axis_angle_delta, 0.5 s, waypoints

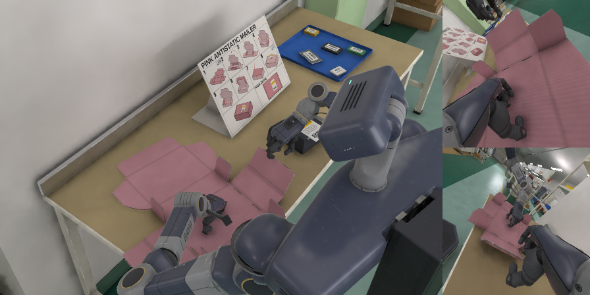R 463 -250 115, 3 25 -97, 9 96 25, 28, tips 16 17 107, 16 77 107, 6 44 75, -10 40 66, -21 39 60. L 460 16 -1, 1 0 -100, -36 93 -1, 29, tips 15 -16 107, 16 -77 107, 6 -44 74, -10 -40 66, -22 -39 59. Base. Camera -273 619 1241, 55 -47 -69, -64 -76 1

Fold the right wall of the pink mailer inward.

right position: -9.9 9.4 -0.6; rotation: -0.93 -0.36 -0.03 12.9; gripper: 1.9; thumb: 0.1 0.5 0.0; index: 0.1 -0.7 0.0; middle: 0.0 0.0 0.0; little: 0.0 0.0 0.0
left position: -0.2 0.2 -1.6; rotation: 0.26 0.78 -0.57 0.6; gripper: 3.3; thumb: -0.2 0.2 0.1; index: -0.1 -0.6 0.2; middle: 0.0 0.0 0.0; ring: 0.0 -0.1 0.0; little: 0.0 0.0 0.0
base: 0.0 0.0 0.0
